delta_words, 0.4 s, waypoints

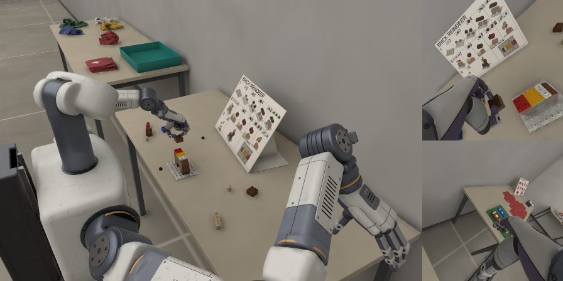R 291 525 455, 0 100 0, 80 0 -60, 96, tips 15 -12 123, 21 106 124, 4 106 125, -13 107 122, -28 104 102. L -156 744 1232, 0 100 1, -91 0 -42, 8, tips 18 -30 107, 18 -61 109, 7 -45 63, -10 -42 56, -22 -41 51. Base. Camera 853, -1 53 85, 100 2 0

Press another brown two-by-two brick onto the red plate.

R right 0 L right 3 down 4 near 54 ccw 1 close 8t500494496i502509495m500500501r499500500l500501501
